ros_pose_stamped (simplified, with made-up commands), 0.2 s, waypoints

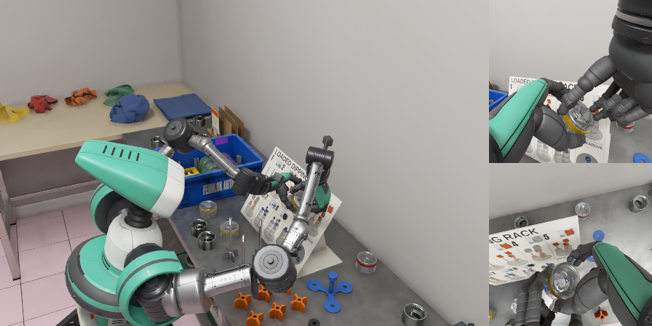R 591 -70 283, -27 66 -70, 66 -41 -63, 70, tips 14 5 125, 24 89 126, 6 90 126, -10 42 59, -22 40 53. L 578 -52 274, 55 -23 -80, -72 -61 -32, 59, tips 14 -9 125, 24 -84 125, 7 -83 125, -10 -41 57, -22 -42 51. Base. Camera -87 -1046 1059, 38 79 -49, 90 -43 1
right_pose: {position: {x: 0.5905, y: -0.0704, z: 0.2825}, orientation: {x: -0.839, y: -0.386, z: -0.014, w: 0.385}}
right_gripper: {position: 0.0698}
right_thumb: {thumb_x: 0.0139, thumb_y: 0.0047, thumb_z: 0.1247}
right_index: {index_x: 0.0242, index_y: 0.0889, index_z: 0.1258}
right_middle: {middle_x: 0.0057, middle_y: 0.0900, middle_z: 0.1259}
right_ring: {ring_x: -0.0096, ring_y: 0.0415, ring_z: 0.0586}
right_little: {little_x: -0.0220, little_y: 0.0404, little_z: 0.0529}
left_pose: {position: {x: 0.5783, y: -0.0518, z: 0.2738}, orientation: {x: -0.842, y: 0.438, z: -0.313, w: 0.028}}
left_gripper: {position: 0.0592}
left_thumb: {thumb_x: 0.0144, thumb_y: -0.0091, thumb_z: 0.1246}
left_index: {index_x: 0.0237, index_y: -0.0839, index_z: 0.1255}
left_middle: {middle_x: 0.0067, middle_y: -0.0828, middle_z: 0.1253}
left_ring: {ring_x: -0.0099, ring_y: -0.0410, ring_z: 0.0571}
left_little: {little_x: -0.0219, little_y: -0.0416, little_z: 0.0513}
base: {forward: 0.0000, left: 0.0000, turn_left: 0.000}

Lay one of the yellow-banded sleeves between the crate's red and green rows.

right_pose: {position: {x: 0.5898, y: -0.0885, z: 0.2834}, orientation: {x: -0.826, y: -0.434, z: -0.017, w: 0.359}}
right_gripper: {position: 0.0699}
right_thumb: {thumb_x: 0.0147, thumb_y: 0.0038, thumb_z: 0.1246}
right_index: {index_x: 0.0234, index_y: 0.0894, index_z: 0.1258}
right_middle: {middle_x: 0.0057, middle_y: 0.0894, middle_z: 0.1259}
right_ring: {ring_x: -0.0097, ring_y: 0.0405, ring_z: 0.0634}
right_little: {little_x: -0.0220, little_y: 0.0404, little_z: 0.0569}
left_pose: {position: {x: 0.5745, y: -0.0374, z: 0.2740}, orientation: {x: -0.841, y: 0.451, z: -0.298, w: 0.034}}
left_gripper: {position: 0.0445}
left_thumb: {thumb_x: 0.0177, thumb_y: -0.0456, thumb_z: 0.1175}
left_index: {index_x: 0.0224, index_y: -0.0660, index_z: 0.1234}
left_middle: {middle_x: 0.0062, middle_y: -0.0649, middle_z: 0.1212}
left_ring: {ring_x: -0.0100, ring_y: -0.0411, ring_z: 0.0571}
left_little: {little_x: -0.0216, little_y: -0.0416, little_z: 0.0510}
base: {forward: 0.0000, left: 0.0002, turn_left: 0.000}
